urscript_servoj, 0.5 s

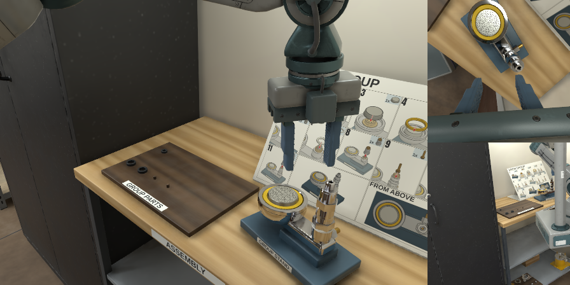R joints -31 56 -69 77 55 77 66, 673 -48 218, 9 0 -100, 97 -23 8, 49. Torso joints 574. Camera 412 -429 468, 26 85 -45, 96 -29 0
servoj([-0.5393, 0.9844, -1.2102, 1.3417, 0.9588, 1.3390, 1.1556])
rq_move(142)
set_torso([0.574])

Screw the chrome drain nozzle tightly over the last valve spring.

servoj([-0.6927, 0.8566, -1.2746, 1.6033, 0.9475, 1.1911, 1.0637])
rq_move(71)
